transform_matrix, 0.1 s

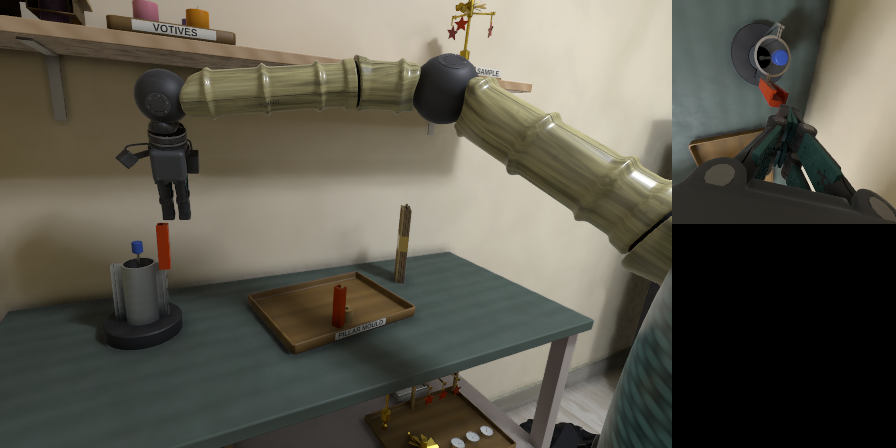R 930 26 257, 29 -18 -94, 79 -51 34, 0. Base. Camera 205 369 453, 63 -73 -27, -74 -67 5
matrix: 0.538 0.791 0.291 0.930 0.843 -0.506 -0.183 0.026 0.002 0.344 -0.939 0.257; gripper: 0.000
base: 0.000 0.000 0.000

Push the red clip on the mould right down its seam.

matrix: 0.538 0.791 0.291 0.928 0.843 -0.506 -0.183 0.025 0.002 0.343 -0.939 0.242
